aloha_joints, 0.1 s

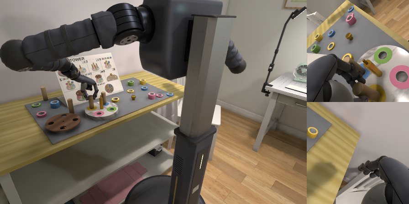R joints -22 44 50 126 62 -90 -2, 355 -480 261, 0 0 -100, 100 0 0, 96, tips 15 -12 123, 21 106 124, 4 106 125, -13 107 122, -28 104 102. L joints 54 64 -81 102 106 -52 -68, 419 231 101, -2 0 -100, 2 100 0, 18, tips 15 -30 124, 24 -63 126, 6 -62 125, -10 -43 56, -22 -42 51. Torso joints 814. Base. Camera -491 569 550, 67 -58 -45, -64 -77 4
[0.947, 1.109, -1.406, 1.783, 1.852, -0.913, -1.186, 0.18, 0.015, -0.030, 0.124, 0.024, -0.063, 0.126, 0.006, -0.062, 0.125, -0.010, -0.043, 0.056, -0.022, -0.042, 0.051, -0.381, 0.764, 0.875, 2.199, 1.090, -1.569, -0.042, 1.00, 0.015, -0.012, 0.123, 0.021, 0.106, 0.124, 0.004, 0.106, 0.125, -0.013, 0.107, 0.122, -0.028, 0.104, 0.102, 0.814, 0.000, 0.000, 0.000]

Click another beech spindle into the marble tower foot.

[0.956, 1.118, -1.403, 1.798, 1.850, -0.922, -1.174, 0.22, 0.015, -0.028, 0.124, 0.024, -0.066, 0.126, 0.006, -0.064, 0.125, -0.010, -0.043, 0.056, -0.021, -0.041, 0.051, -0.383, 0.762, 0.876, 2.200, 1.089, -1.569, -0.043, 1.00, 0.015, -0.012, 0.123, 0.021, 0.106, 0.124, 0.004, 0.106, 0.125, -0.013, 0.107, 0.122, -0.028, 0.104, 0.102, 0.814, 0.000, 0.000, 0.000]
